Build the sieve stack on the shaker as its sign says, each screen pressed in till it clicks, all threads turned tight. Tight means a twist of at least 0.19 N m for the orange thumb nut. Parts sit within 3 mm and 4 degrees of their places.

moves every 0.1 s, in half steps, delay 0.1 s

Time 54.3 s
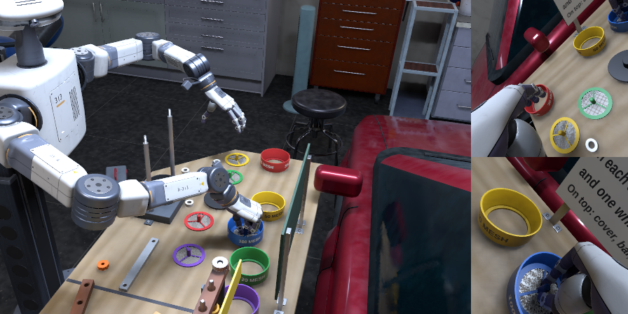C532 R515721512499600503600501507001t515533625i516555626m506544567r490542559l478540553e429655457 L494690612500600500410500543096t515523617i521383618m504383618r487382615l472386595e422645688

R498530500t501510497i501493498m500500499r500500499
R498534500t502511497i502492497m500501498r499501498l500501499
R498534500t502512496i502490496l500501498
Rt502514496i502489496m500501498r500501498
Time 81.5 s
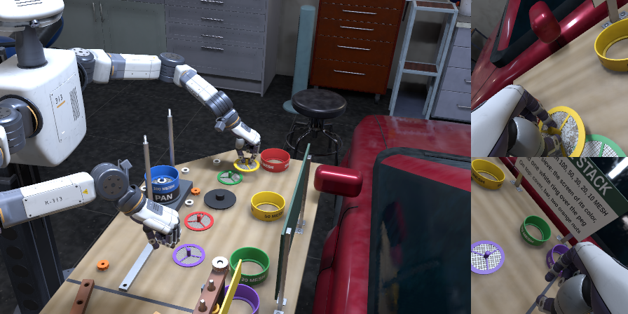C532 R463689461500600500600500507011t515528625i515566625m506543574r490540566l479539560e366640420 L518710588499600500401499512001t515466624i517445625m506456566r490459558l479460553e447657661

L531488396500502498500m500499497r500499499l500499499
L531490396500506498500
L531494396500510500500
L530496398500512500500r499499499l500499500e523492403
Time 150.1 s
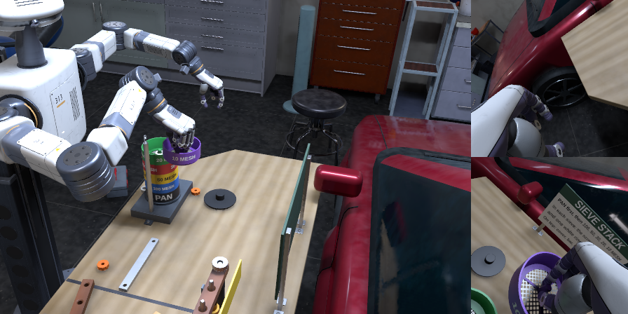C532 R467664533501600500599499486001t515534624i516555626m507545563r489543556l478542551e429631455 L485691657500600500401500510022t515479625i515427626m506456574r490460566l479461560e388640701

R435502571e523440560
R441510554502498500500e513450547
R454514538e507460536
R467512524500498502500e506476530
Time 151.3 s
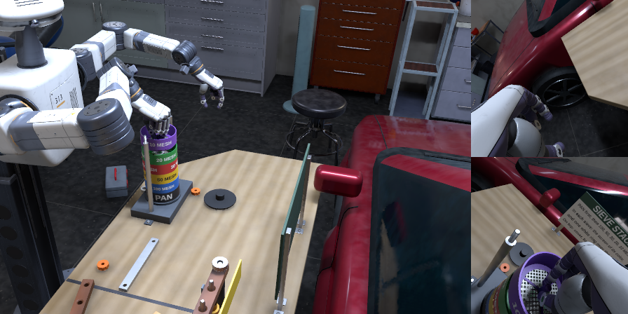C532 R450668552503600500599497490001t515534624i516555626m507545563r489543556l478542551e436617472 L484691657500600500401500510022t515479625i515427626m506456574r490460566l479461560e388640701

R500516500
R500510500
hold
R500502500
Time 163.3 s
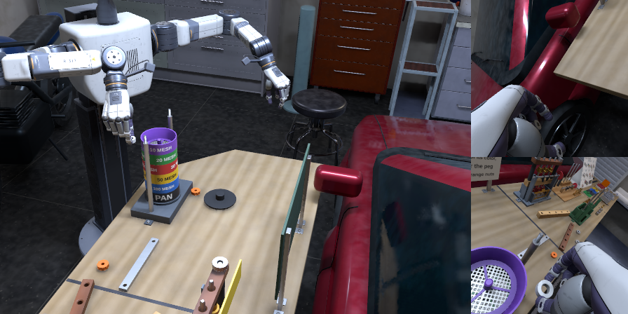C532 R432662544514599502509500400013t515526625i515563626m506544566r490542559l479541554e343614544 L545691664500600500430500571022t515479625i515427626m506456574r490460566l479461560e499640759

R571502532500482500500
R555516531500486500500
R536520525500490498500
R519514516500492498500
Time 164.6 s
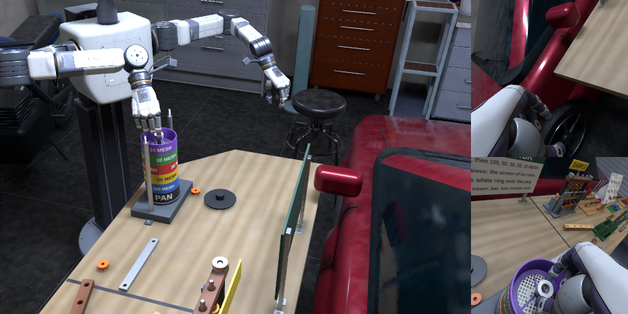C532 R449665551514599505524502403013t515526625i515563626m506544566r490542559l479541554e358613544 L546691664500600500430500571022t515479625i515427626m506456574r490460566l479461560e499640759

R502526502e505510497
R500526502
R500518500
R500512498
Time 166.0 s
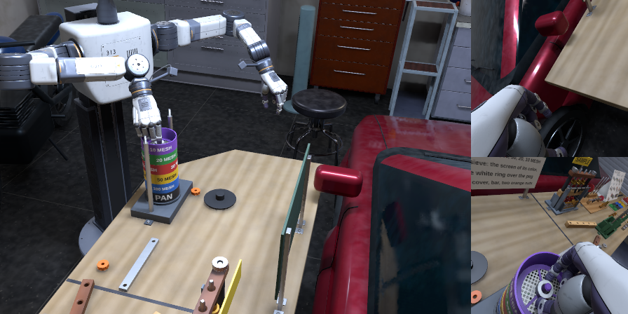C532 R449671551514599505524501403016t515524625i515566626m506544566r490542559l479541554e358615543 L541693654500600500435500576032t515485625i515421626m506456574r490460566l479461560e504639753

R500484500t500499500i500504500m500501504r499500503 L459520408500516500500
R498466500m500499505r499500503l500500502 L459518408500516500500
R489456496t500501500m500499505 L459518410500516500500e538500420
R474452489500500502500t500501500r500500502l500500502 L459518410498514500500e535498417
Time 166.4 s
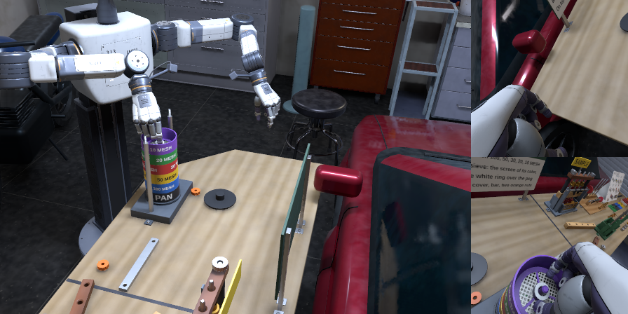C532 R449667551514599505524502403023t515520625i515572626m506544571r490541562l479540556e358614543 L532697635500600500444500583032t515485625i515421626m506456574r490460566l479461560e513640738

R446466473499500504500r500500502 L459516410498514500500
R423486456499498504500l500500502 L459516410500514500500
R422506442499498506500r500499501e412520501 L459516408500512500500
R434522432497498506500m500500501r500499501e426524504 L459516408500512500500
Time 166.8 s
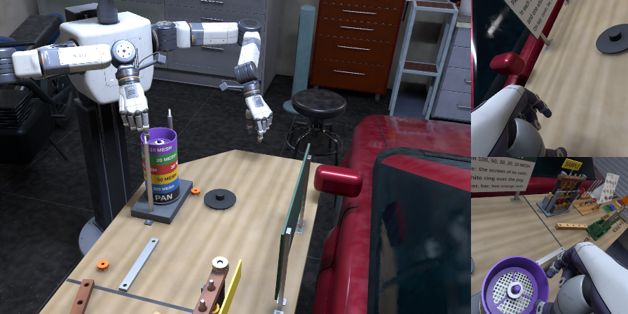C532 R439660546512599505525501403022t515521625i515572626m506543574r490541565l478539558e346614544 L523701615500600500453500588032t515485625i515421626m506456574r490460566l479461560e519640719

R452538423497498506500e440530503 L459518408500512500500
R465548418497498506500e457532502 L459520408500512500500
R472550415497498506500 L461518411498512500500
R474550415499498506500 L459516410498512500500
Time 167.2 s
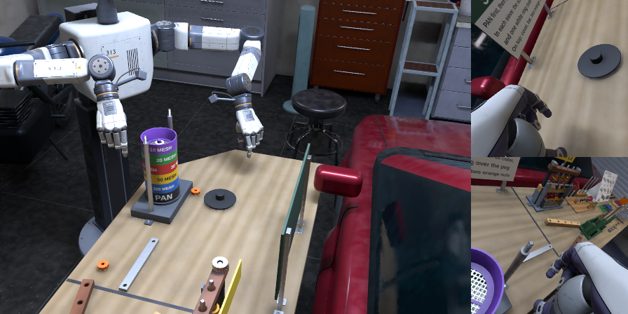C532 R427667530508600503526501404022t515521625i515572626m507543574r490540566l478540559e333619545 L514705596500600501461499592032t515485625i515421626m506456574r490460566l479461560e521643699

R474550413497498504500 L457516408498510500500e486506406
R474550415497498504500 L459516408500508500500
R472550415497498506500e488520500 L461516411500508500500
R474546415497498506500e494512499 L460518413500510500500
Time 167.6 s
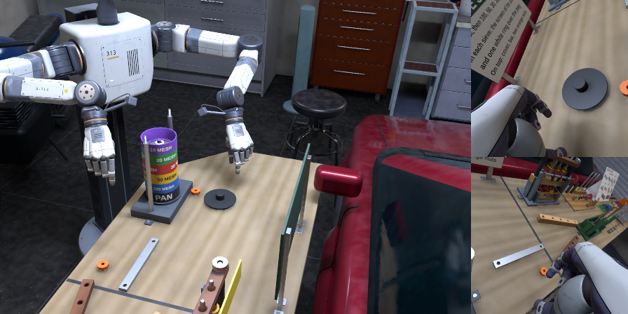C532 R421678512504600502528501404022t515521625i515572626m507543574r490540566l478540559e329626545 L505708576500600500469500595032t515485625i515421626m506456574r490460566l479461560e518645679

R474540426497498504500e496512499 L464516422498508498500
R475534438497498504500e496514499 L468514433498506500500
R481524453e498510500 L475510450498504500500
R486514469 L484506466
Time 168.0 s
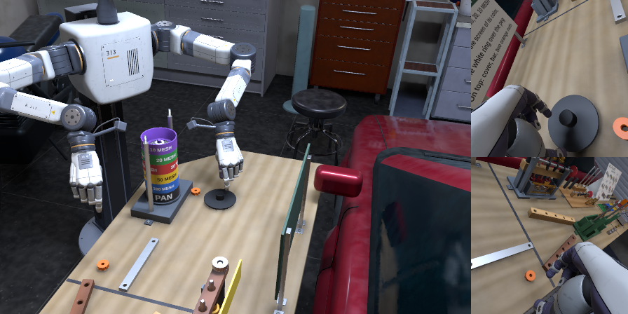C532 R415687495500600501530501404022t515521625i515572626m507543574r490540566l478540559e328629544 L497712559500600501474499597032t515485625i515421626m506456574r490460566l479461560e511647662

R493506484 L493502482
hold
L500500500500502500500
hold
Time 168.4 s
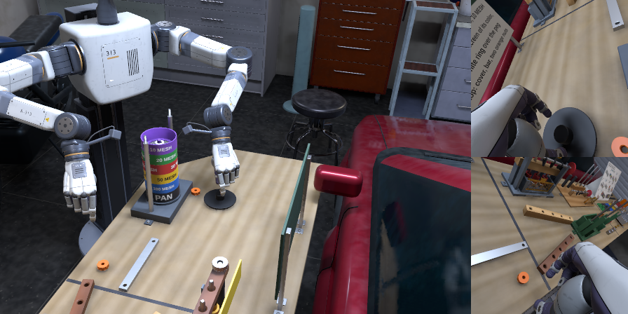C532 R413689491500600500530500405022t515521625i515572626m507543574r490540566l478540559e328630544 L495713554500600500475500597032t515485625i515421626m506456574r490460566l479461560e509648657

hold
L500520500t500493500i500505500
L498538500
L500540500t500493500i500506500
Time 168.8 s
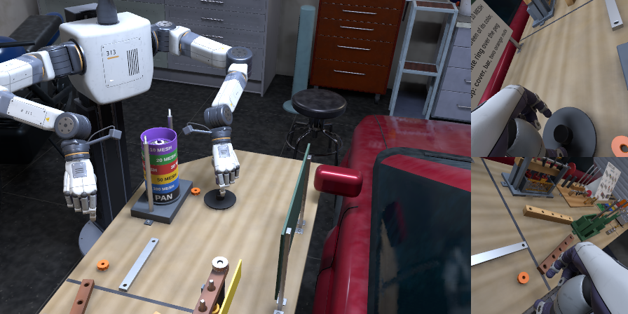C532 R413689491500600500530500404022t515521625i515572626m507543574r490540566l478540559e328630544 L495714554500600500476500597030t515484625i515422626m506456574r490460566l479461560e509649657

L500526500t500495500i500506500
L500514500t500496500i500506500
Lt500496500i500507500
Lt500495500i500507500
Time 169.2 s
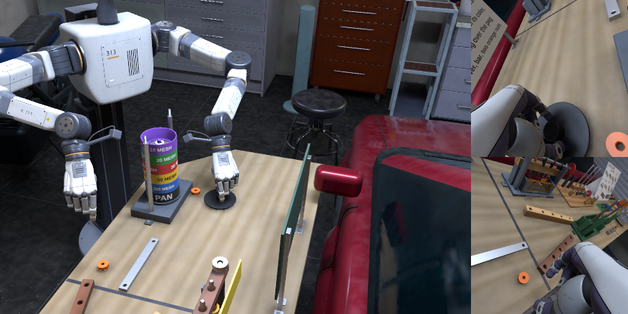C532 R413689491500600500530500404022t515521625i515572626m507543574r490540566l478540559e328630544 L495720554500600500476500597019t515476625i515429626m506456574r490460566l479461560e508653657

Lt500495500i500507500
Lt500499499i500503499
Lt500493498i501508497m500500499r500500499l500500499
Lt501487496i502513495m500500497r500500497l501500497
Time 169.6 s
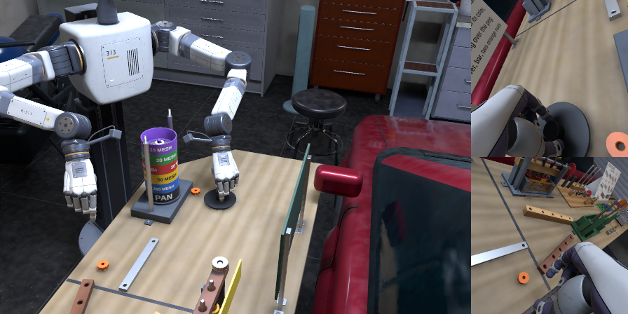C532 R413689491500600500530500404022t515521625i515572626m507543574r490540566l478540559e328630544 L495720554500600500476500597014t515474625i515434626m506456574r490460566l479461560e508653657

Lt501482495i502516495
Lm500500497r500500497l501499497
L500496500m500500497r500500497l501500497
L500480500t501484496m500500497r500500497l500500498
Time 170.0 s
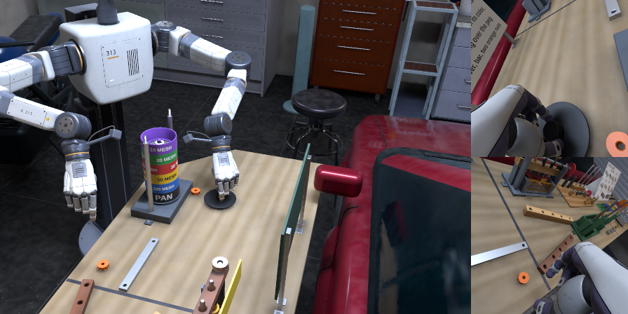C532 R413689491500600500530500404022t515521625i515572626m507543574r490540566l478540559e328630544 L495721554500600500476500597012t515473624i515435625m506456571r490460563l479461557e508653657

L498460500m500500497r500500497l500500498
L494440497
L491422494m500500497r500499497l500499498e503454494
L487404491500498500500
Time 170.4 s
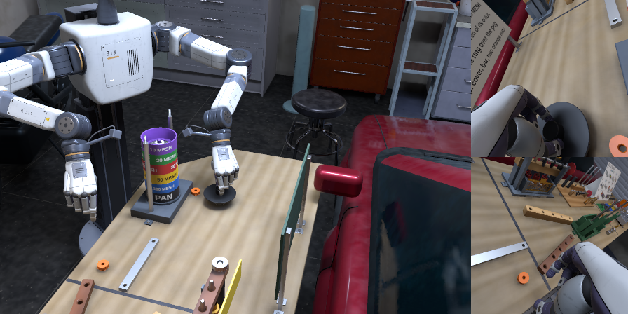C532 R413689491500600500530500404022t515521625i515572626m507543574r490540566l478540559e328630544 L494713554500600500476500597012t515473624i515435625m506456568r490460560l479461554e509650657

L485394491m500500497l500499498
L483390491500498500500m500500497r499499498
L484390489500498500500e491442486
L480392490500496500500e488440487
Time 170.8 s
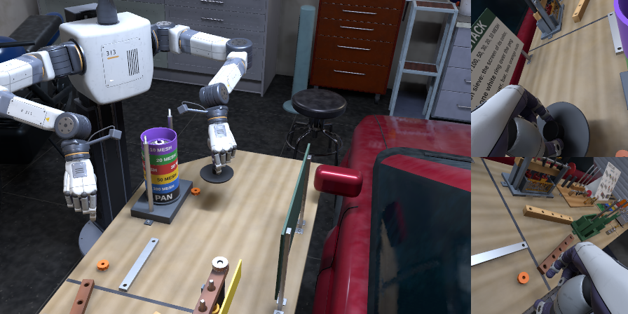C532 R413689491500600500530500404022t515521625i515572626m507543574r490540566l478540559e328630544 L492691552500600500475500597012t515473624i515435625m506456564r490459557l479460552e509638656

L475390491500496500500m500499499r500498499l500499499e485444485
L467394491500494500500e479444482
L457398492502494500500e473440480
L438418496502494500500
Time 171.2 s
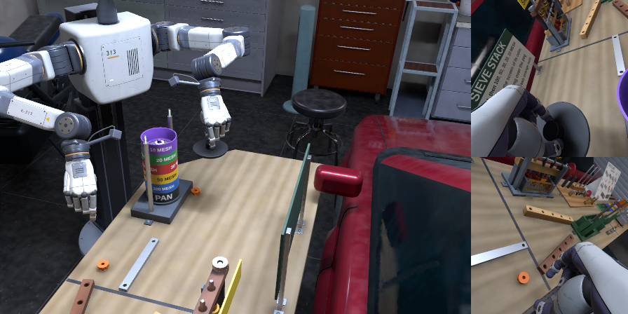C532 R413689491500600500530500404022t515521625i515572626m507543574r490540566l478540559e328630544 L486668550500600500471501596013t515473624i515435625m506455562r490457556l478459551e505626653

L416434500500492500500
L402464503500490500500
L395486506500490500500
L405504506500492500500
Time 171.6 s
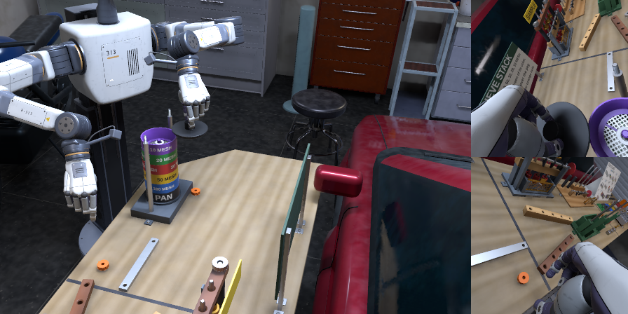C532 R413689491500600500530500404022t515521625i515572626m507543574r490540566l478540559e328629544 L470654550500600500466500594013t515473624i515435625m506455562r490457556l478458550e498616647

L419508507500492500500
L440510506500494500500e474488479
L458508504500496500500e480490486
L477504502e489492494
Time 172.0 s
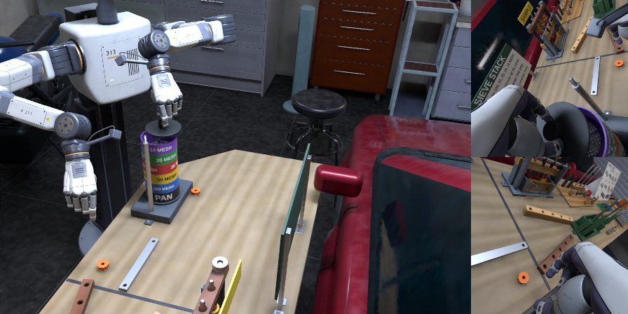C532 R413689491500600500530500404022t515521625i515572626m507543574r490540566l478540559e328629544 L452655551501600500460500592013t515473624i515435625m506455562r490457556l478458550e492613642

Le496498497
hold
hold
L502510500
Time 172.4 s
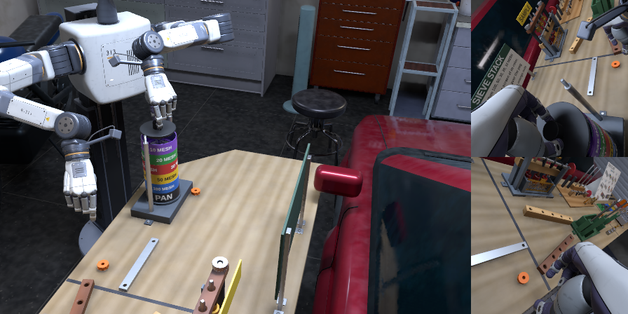C532 R413689491500600500530500405022t515521625i515572626m507543574r490540566l478540559e328629544 L449656552500600500460500591013t515473624i515435625m506455562r490457556l478458550e490613641

L500520500502500500500
L500524500
L502518498
L502514500
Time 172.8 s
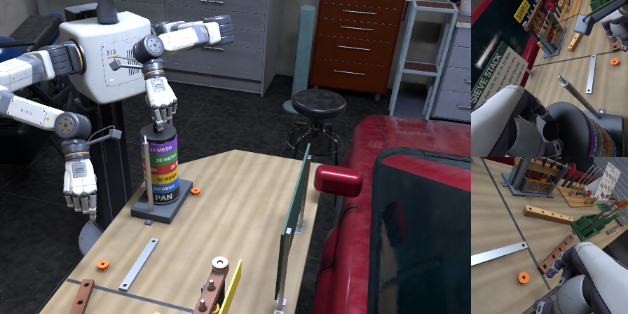C532 R413689491500600500530500404022t515521625i515572626m507543574r490540566l478540559e328629544 L449659552500600501460499591013t515473624i515435625m506455562r490457556l478458550e491614640

L500510500
L500506500
hold
hold
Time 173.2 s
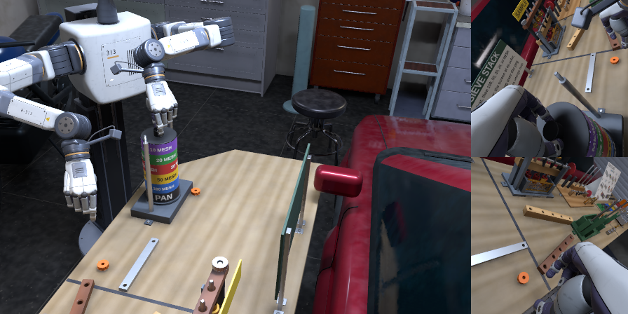C532 R413689491500600500530500404022t515521625i515572626m507543574r490540566l478540559e328629544 L449662552500600501460499591013t515473624i515435625m506455562r490457556l478458550e491616640

R506506499500494500500t500496500i500504500 L500498500t501488497i502512497
R513512496500490500500 L500496500t500496499i500504499
R520518494500486500500t500496500 Lt500501500i500499500
R524522492500482500500 L500498500t500503500i500497500
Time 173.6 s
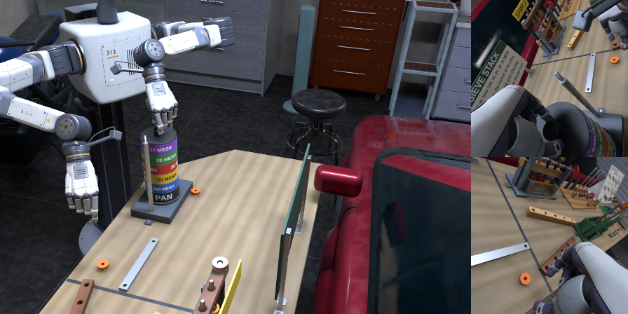C532 R414690491500600500533500406026t515519625i515575626m507543574r490540566l478540559e329630544 L449662552500600501460499591013t515473624i515434625m506455562r490457556l478458550e491616640

R526526491498478500500 Lt500505500i500495500
R529528489498476500500 L500496500t500506500i500494500m500501505r500502504l501502502
R531530490500474500500 L500480500t500504500m500502507r500501504l501502505
R530530492500474500500 L504468503m500501508r500502507l500501504
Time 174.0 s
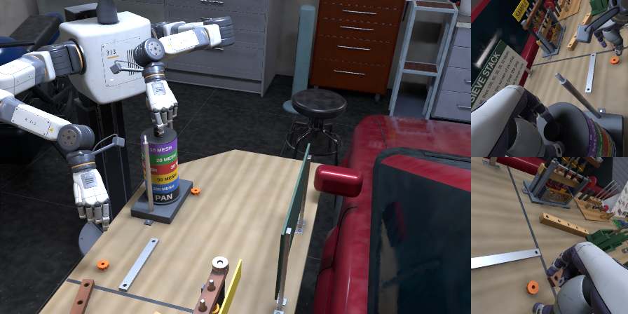C532 R420696489500600500547500412028t515517625i515576626m507543574r490540566l478540559e333632543 L449661552500600501460499591021t515478624i515429625m506455563r490457556l478459551e491615640

R528528491500474500500 L530478512m500500506r500500504l500501506
R526526491500476500500 L559496524m500500505r500500503
R530524494498476500500 L582512539m500500502r500500502l501500504e554508556
R530526494498474500500 L590520548m500500502r500500502e560512567
